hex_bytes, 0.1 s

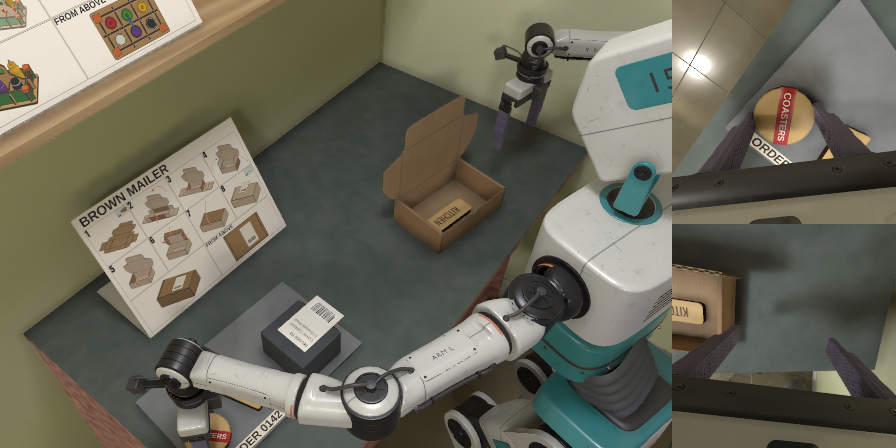R 446 993 1227, 0 100 0, 75 1 67, 128. L -245 1108 490, 0 100 0, -17 0 99, 84. Base. Camera 1130, 0 74 68, 100 0 0

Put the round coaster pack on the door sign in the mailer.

80080080080080080000080C7FF6DB800800800740800800800
